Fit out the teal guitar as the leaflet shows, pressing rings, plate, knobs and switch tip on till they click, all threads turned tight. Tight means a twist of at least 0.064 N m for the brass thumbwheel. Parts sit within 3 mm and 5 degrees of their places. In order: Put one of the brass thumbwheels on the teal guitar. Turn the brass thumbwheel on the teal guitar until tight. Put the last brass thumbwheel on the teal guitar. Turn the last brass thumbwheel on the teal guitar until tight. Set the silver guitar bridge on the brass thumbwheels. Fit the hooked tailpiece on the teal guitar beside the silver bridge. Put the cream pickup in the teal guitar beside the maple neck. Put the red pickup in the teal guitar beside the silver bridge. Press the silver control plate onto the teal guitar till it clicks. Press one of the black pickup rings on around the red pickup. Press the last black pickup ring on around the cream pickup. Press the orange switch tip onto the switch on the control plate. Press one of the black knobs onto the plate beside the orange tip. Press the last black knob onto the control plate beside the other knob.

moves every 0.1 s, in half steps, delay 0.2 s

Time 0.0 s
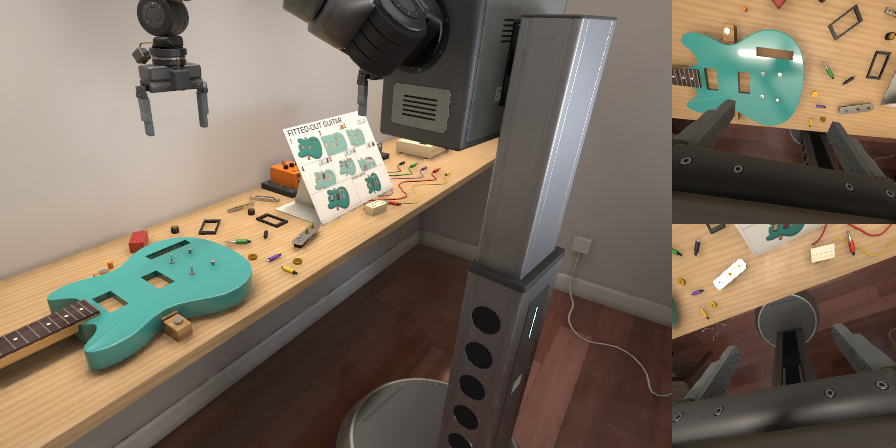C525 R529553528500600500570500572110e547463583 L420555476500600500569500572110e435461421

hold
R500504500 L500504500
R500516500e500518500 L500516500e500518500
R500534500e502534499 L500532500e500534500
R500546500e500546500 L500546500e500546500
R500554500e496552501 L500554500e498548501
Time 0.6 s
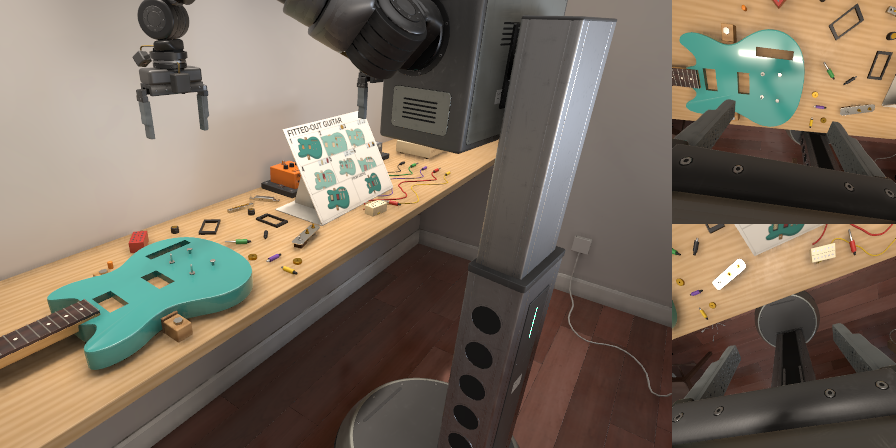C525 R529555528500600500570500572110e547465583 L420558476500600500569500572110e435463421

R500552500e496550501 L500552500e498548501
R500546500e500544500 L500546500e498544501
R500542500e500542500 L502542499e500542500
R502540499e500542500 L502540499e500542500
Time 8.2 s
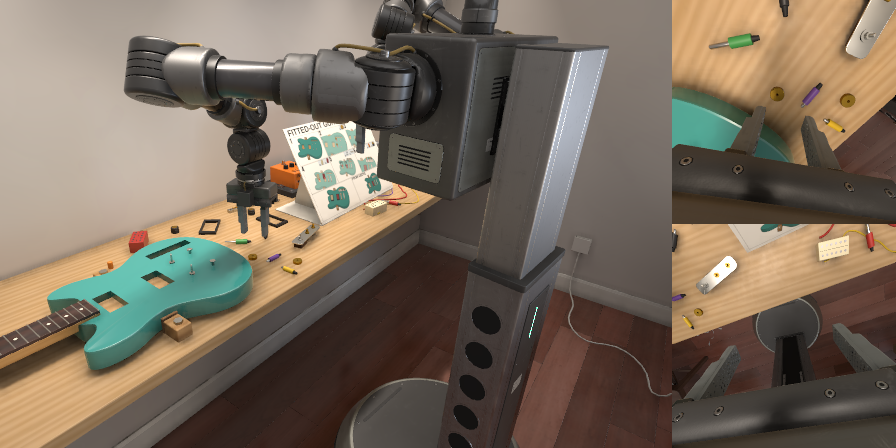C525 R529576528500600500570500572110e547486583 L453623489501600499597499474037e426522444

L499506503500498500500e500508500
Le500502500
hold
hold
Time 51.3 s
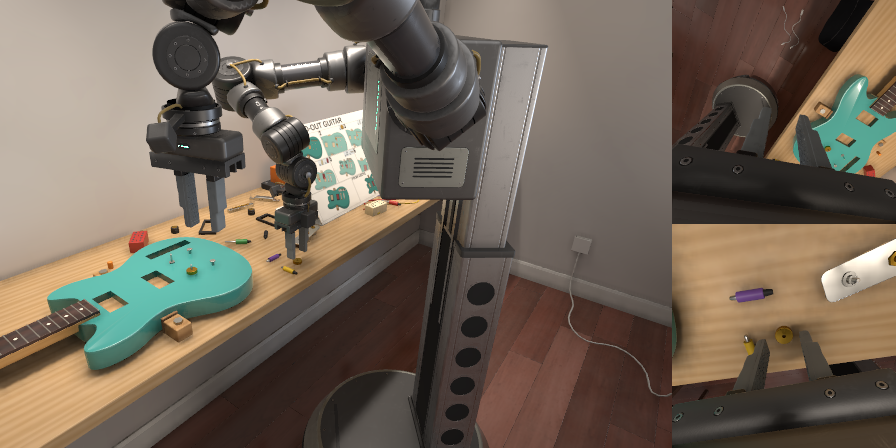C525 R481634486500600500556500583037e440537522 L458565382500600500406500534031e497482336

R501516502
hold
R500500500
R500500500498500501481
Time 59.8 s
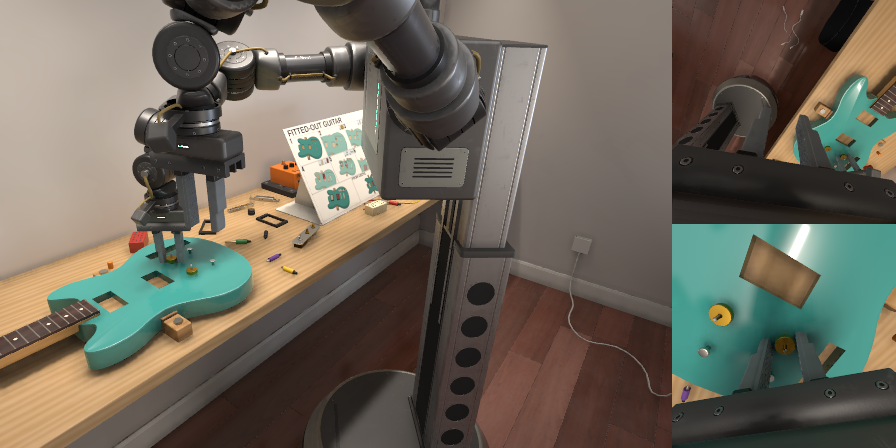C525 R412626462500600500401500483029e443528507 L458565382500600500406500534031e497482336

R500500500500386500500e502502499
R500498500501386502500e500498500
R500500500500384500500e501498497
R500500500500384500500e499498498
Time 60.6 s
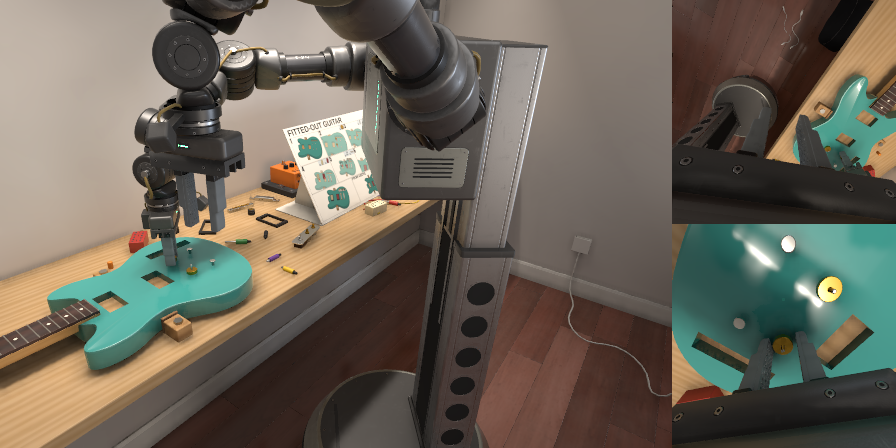C525 R412626462500600501532500405029e444527507 L458565382500600500406500534031e497482336

R500500500500384500500e500498500
R500500500500384500500e500498500
R500498500500384500500e498500501
R500500500500384500500e501502502
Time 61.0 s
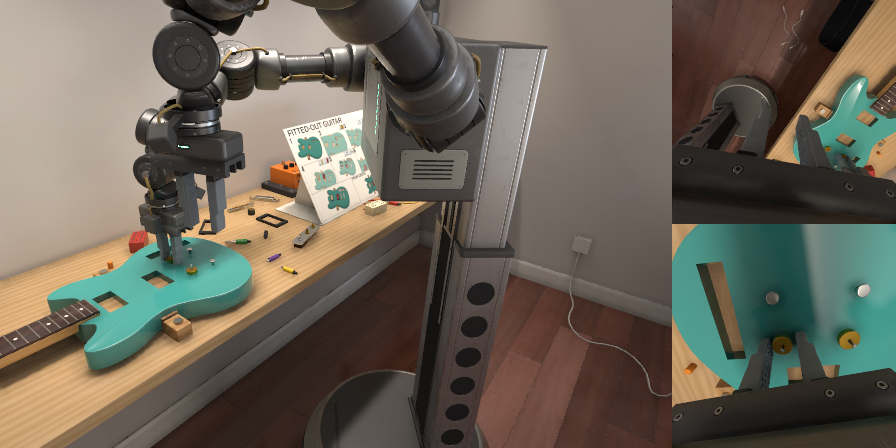C525 R412626462500600500592500462029e443527507 L458565382500600500406500534031e498482337

R501500502500384500500e497500503
R501500502499392498489
R500500500499432498500
R500498500500476500500
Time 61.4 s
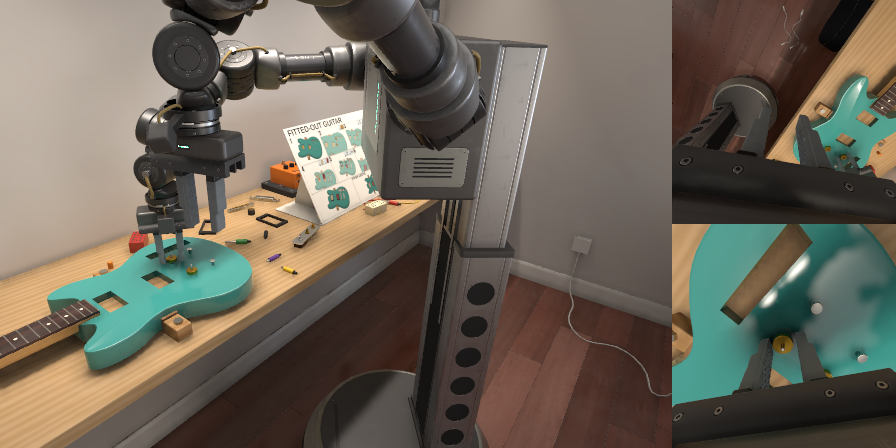C525 R412626462500600500590500545029e443527507 L458565382500600500406500534031e497482336

hold
hold
hold
R502500499500508500500
R502500499500550500500
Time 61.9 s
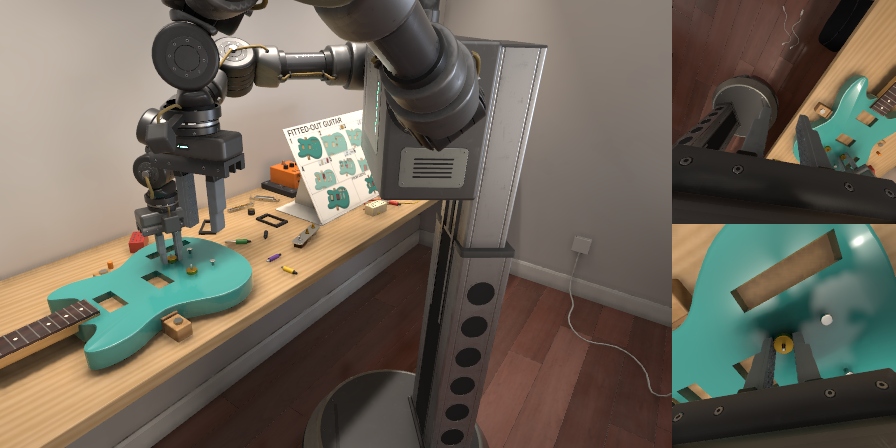C525 R411626462500600500579500562022e444526507 L458565382500600500406500534031e497482336

R502500499500594500500
R502500499500614500500
R502500499498620501500
R503500501498620501500
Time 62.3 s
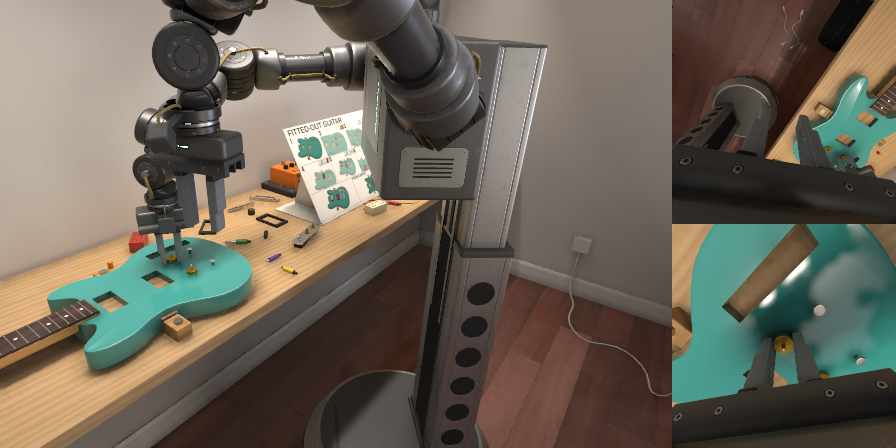C525 R411626462500600500595500530022e443528507 L458565382500600500406500534031e497482336

R503500501500620500500
R503500501500620500500e499512498
R503500501500620500500e502500499
R504500501499620498500e499502498
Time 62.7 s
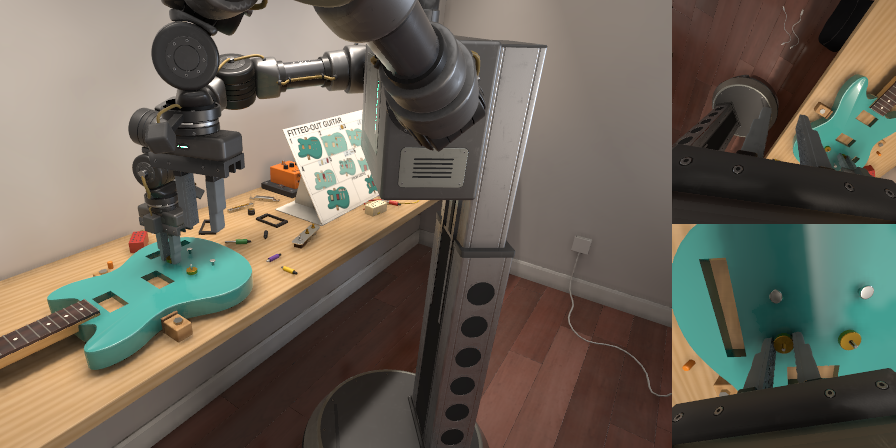C525 R411626462499600500584501445022e443534509 L458565382500600500406500534031e497482336

R504500501499620498500e500500500
R504500499500620500500e502498499
R504500499500620500500e501500497
R504500499499622498500e502502499
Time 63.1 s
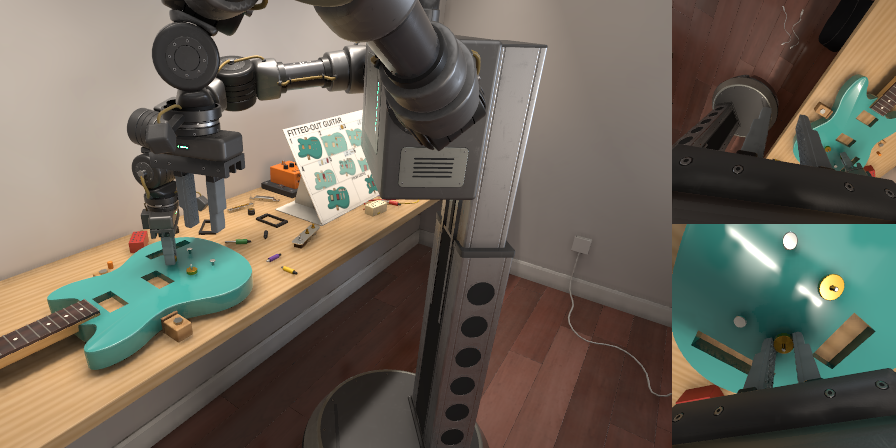C525 R411626462500600500511500401022e443534509 L458565382500600500406500534031e497482336

R504500499499620498500e503502501
R504500499500620500500e500502500
R504500499500622500500e500502500
R503500497498620501500e499500503
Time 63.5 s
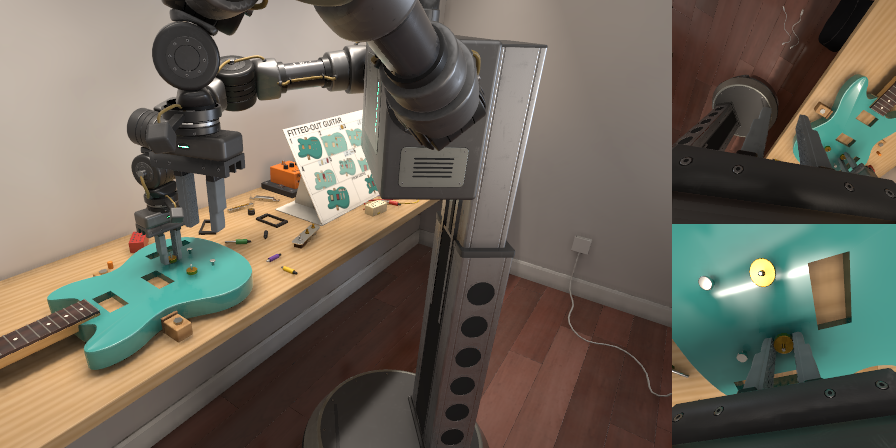C525 R411626463500600500430500429022e443534509 L458565382500600500406500534031e497482336

R503500497498620501500e499498503
R503500497497620499500e499502503
R503500497499618498500e502502499
R501500497500620500500e503500501
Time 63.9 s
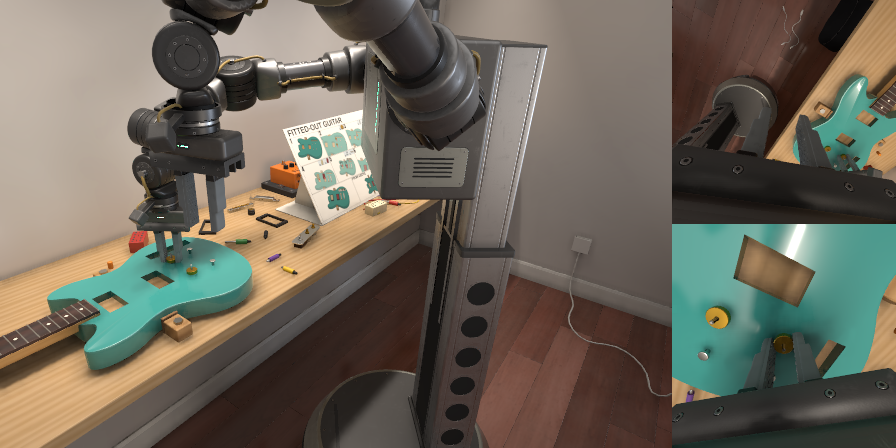C525 R411626463500600500401500511022e443534509 L458565382500600500406500534031e497482336

R501500497500620500500e503498501
R501500497498620501500
R501500497498612501500
R501500497498572501500
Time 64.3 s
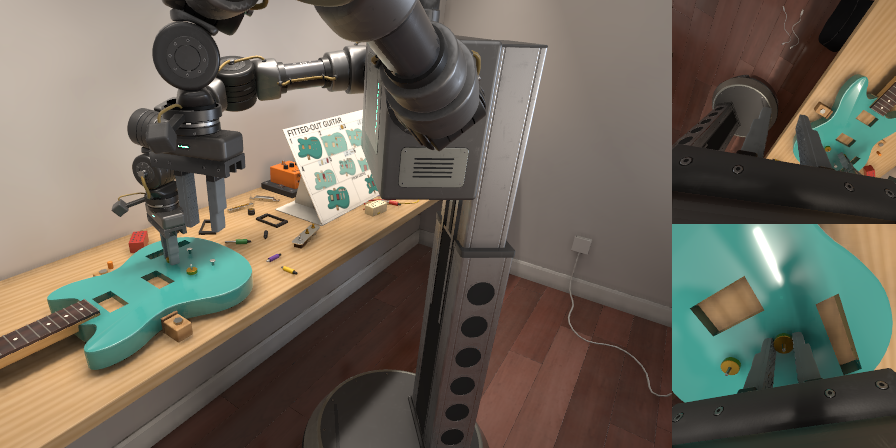C525 R412626462500600500446500584022e443535509 L458565382500600500406500534031e497482336

R501500497499526498500
hold
hold
R501500497498498501510
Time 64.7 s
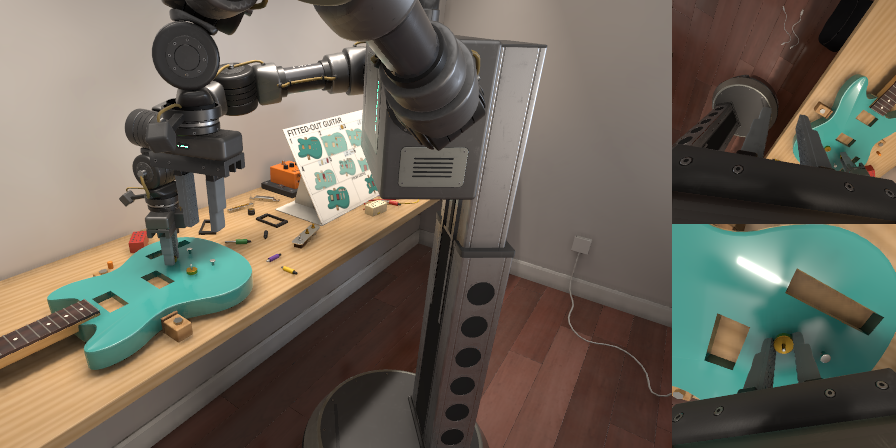C525 R412626462500600500497500600022e443538510 L458565382500600500406500534031e497482336

R502500499498498501507
hold
R498500501
R498500501500492500500e498490494
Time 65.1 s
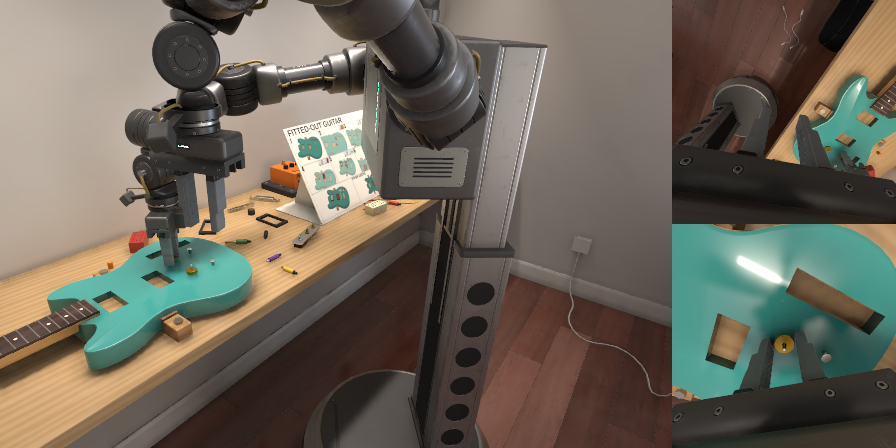C525 R412626462500600500497500600029e443538510 L458565382500600500406500534031e497482336

R500500500500450500500
R501498502500406500500
R500498500500386500500
R500498500500382500500
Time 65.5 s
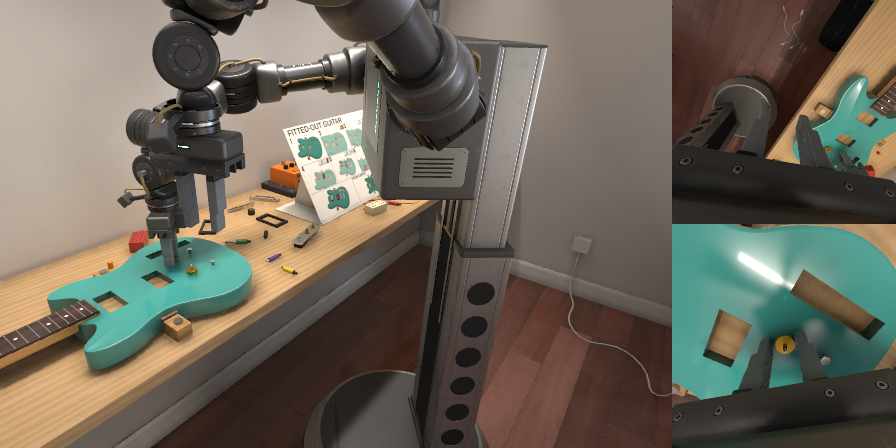C525 R412626462500600500482500598029e443536510 L458565382500600500406500534031e497482336

R500500500500382500500e503468491
R500500500500380500500
R501498502500380500500
R501500502500380500500e501492497
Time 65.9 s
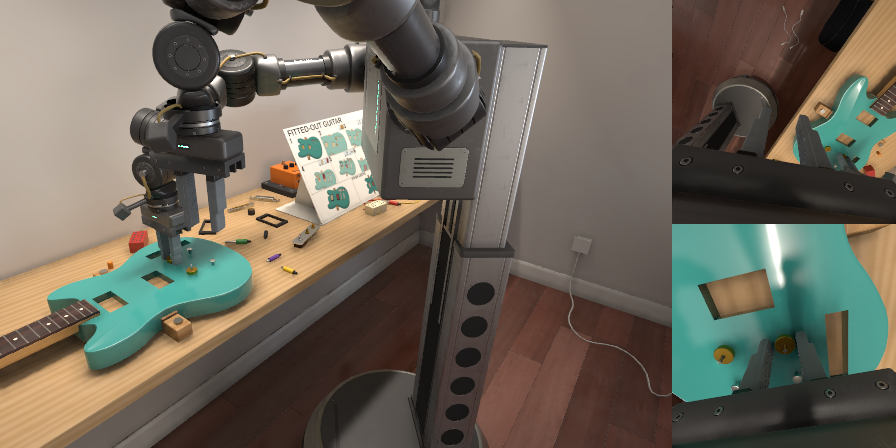C525 R412626462501600500413501550029e443531508 L458565382500600500406500534031e497482336

R500500500500382500500e502504499
R500500500500382500500e500506500
R500498500500382500500e502500499
R500500500500380500500e501496497
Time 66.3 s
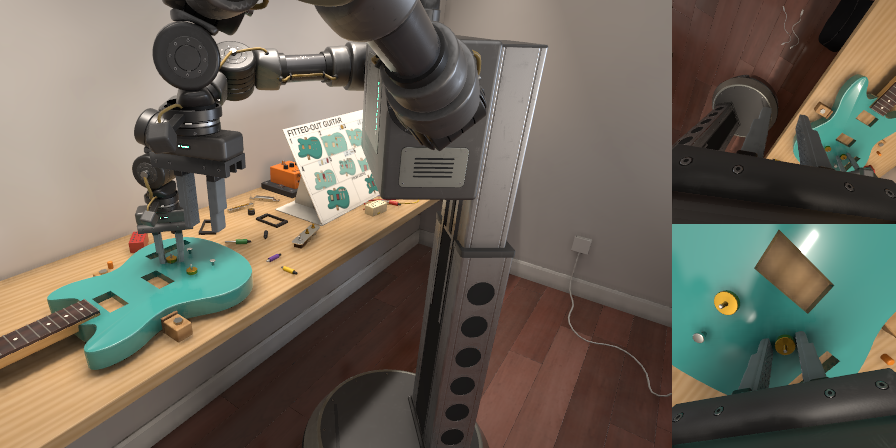C525 R412626462501600500407501463029e444528507 L458565382500600500406500534031e497482336

R500502500498382501500e498494501
R500500500500382500500e498500501
R500498500500380500500e499502503 Le500498500
R502500499500380500500e498504501
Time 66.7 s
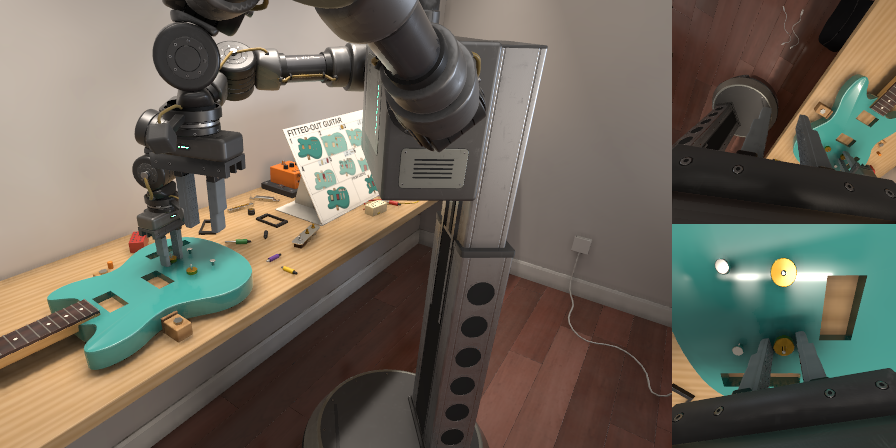C525 R412626462500600500469500405029e444527507 L458565382500600500406500534031e497482336

R499498503500382500500e501500502
R503502501500380500500e499502503
R500500500500380500500e500498500
R500500500500380500500e500498500
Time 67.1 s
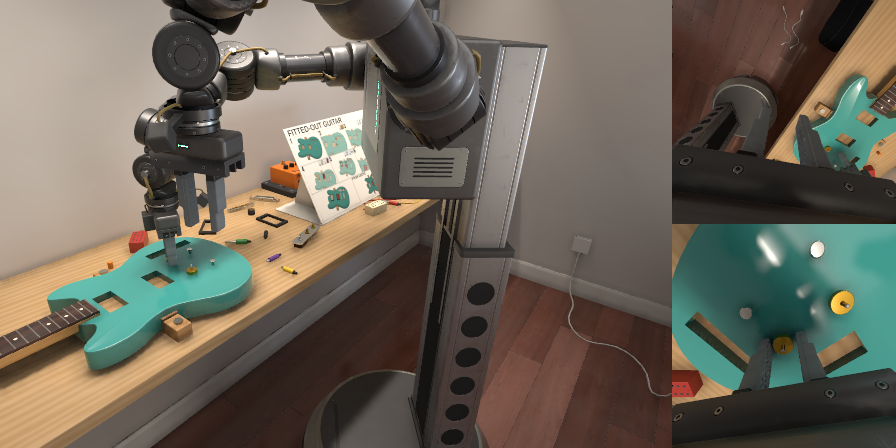C525 R412626462500600501554500416029e444528507 L458565382500600500406500534031e497481337

R500500500500382500500e500498500
R500500500500382500500e500498500
R500498500500382500500e501498502
R500500500500388500489e498500501
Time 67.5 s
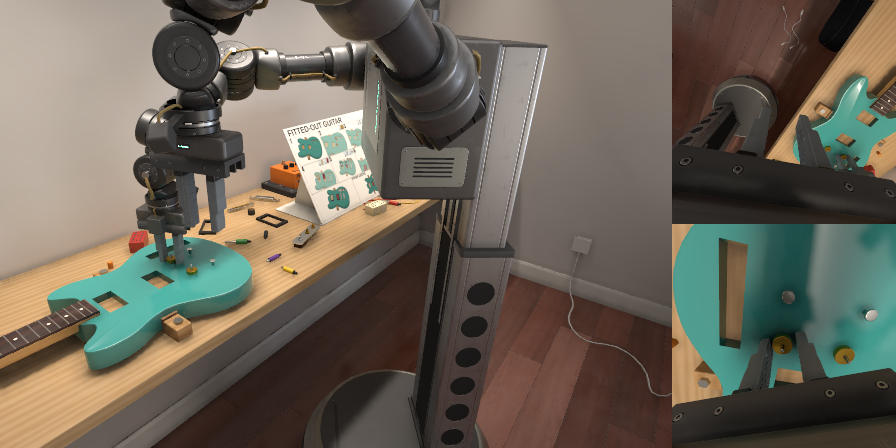C525 R412626462500600500599500490029e444527507 L458565382500600500406500534031e497481336

R500500500500430500500
R501500502
R501498502499496498500
R501498502500508500500
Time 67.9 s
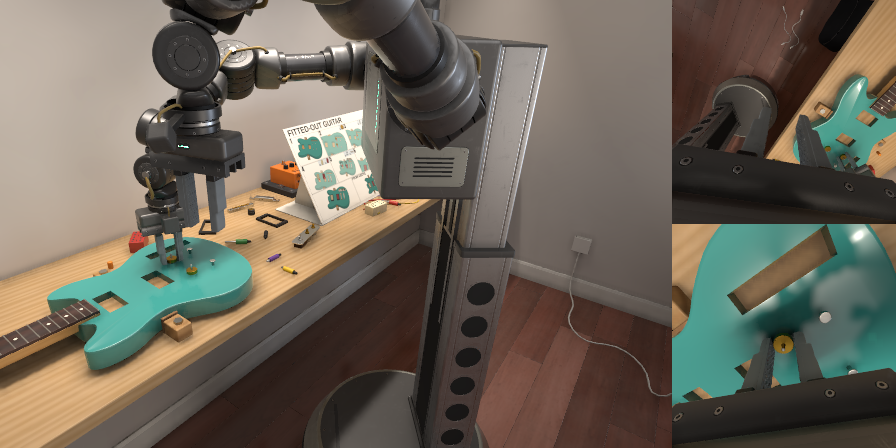C525 R412626462499600500581500559022e443527507 L458565382500600500406500534031e497481336

R500498500500550500496
R500500500500594500500
R501500502500616500500
R501500502500620500500
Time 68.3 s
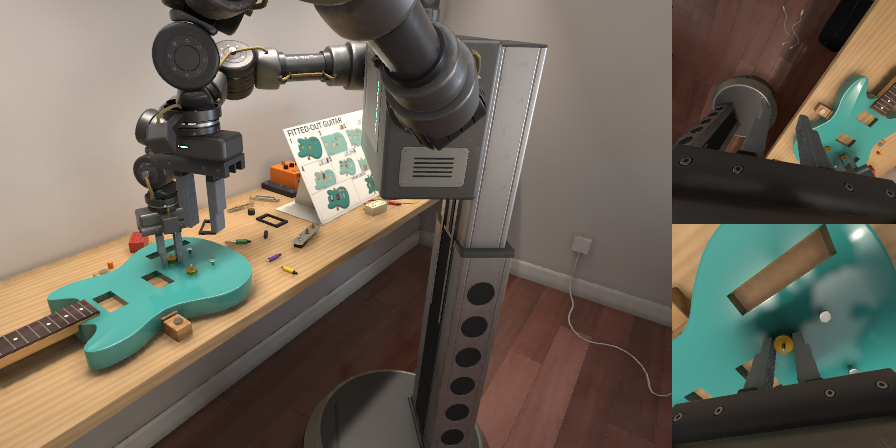C525 R411626462500600500588500548022e443528507 L458565382500600500406500534031e497481336

R503500501500620500500
R503500501500618500500e501516504
R503500501500618500500e503504503
R502500499500620500500e501500497
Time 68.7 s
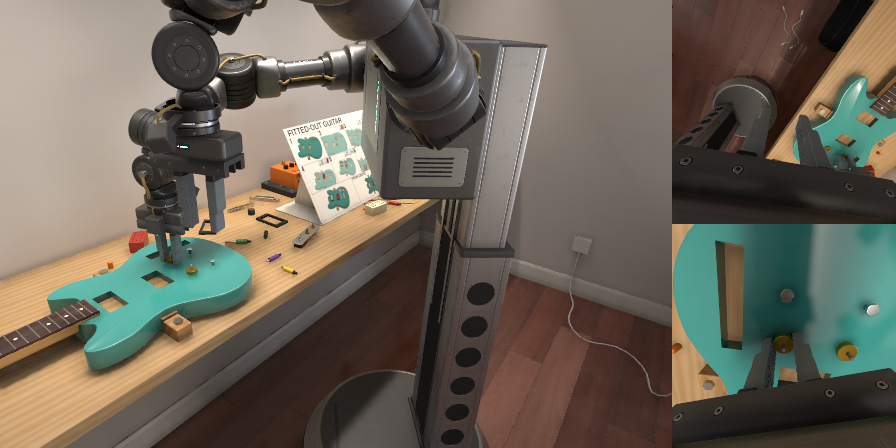C525 R411626462499600500593501464022e443534509 L458565382500600500406500534031e497481336

R502500499500620500500e503500501
R502500499500620500500e503502503
R502500499500618500500e503500501
R502500499500618500500e499502498
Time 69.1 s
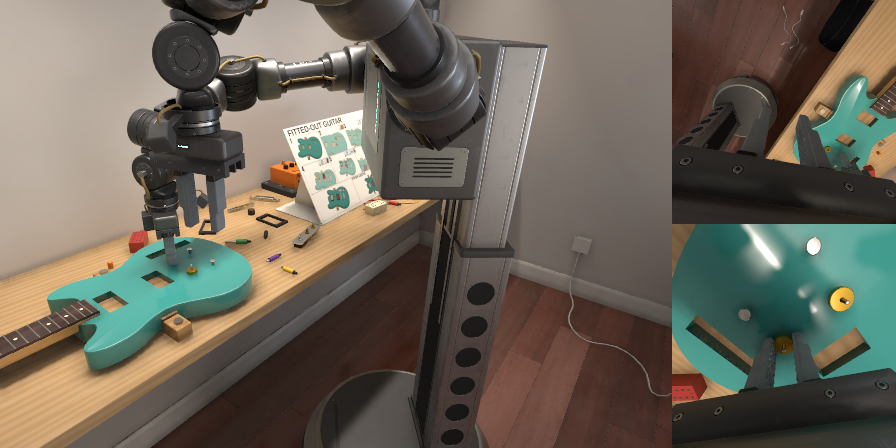C525 R411626462500600500530500405021e443535509 L458565382500600500406500534031e497481337

R502500499500618500500e499502498
R502500499500620500500e499502498
R504500499500620500500e500498500
R502500499500620500500e499500498
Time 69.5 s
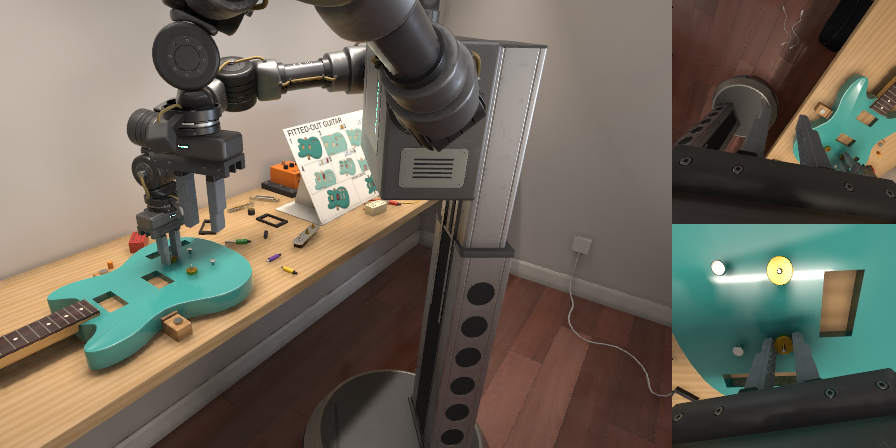C525 R411626462500600500445500416021e443535509 L458565382500600500406500534031e497482337

R502500499500620500500e500500500
R502500499500620500500e501500502
R502500499500618500500e500500500
R502500499500618500500e501502502
